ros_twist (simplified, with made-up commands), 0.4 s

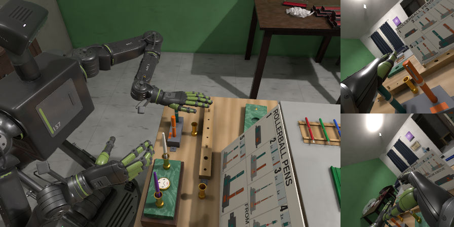R 426 -77 289, -1 100 0, 97 1 24, 96, tips 15 -12 123, 21 106 124, 4 106 125, -13 107 122, -28 104 102. L 462 260 89, 54 12 -83, -80 -24 -55, 30, tips 55 -104 74, 27 -144 97, 4 -154 102, -18 -145 97, -40 -123 85. Camera 726 -404 801, -34 64 -69, 91 42 -5

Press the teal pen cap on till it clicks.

right_twist: {linear: {x: -0.001, y: 0.000, z: 0.000}, angular: {x: 0.00, y: 0.00, z: 0.00}}
right_gripper: {position: 0.096}
right_thumb: {thumb_x: 0.000, thumb_y: 0.000, thumb_z: 0.000}
right_index: {index_x: 0.000, index_y: 0.000, index_z: 0.000}
right_middle: {middle_x: 0.000, middle_y: 0.000, middle_z: 0.000}
right_ring: {ring_x: 0.000, ring_y: 0.000, ring_z: 0.000}
right_little: {little_x: 0.000, little_y: 0.000, little_z: 0.000}
left_twist: {linear: {x: -0.011, y: 0.003, z: 0.081}, angular: {x: 0.03, y: 0.00, z: -0.13}}
left_gripper: {position: 0.030}
left_thumb: {thumb_x: 0.000, thumb_y: 0.000, thumb_z: 0.000}
left_index: {index_x: 0.000, index_y: 0.000, index_z: 0.000}
left_middle: {middle_x: 0.000, middle_y: 0.000, middle_z: 0.000}
left_ring: {ring_x: 0.000, ring_y: 0.000, ring_z: 0.000}
left_little: {little_x: 0.000, little_y: 0.000, little_z: 0.000}
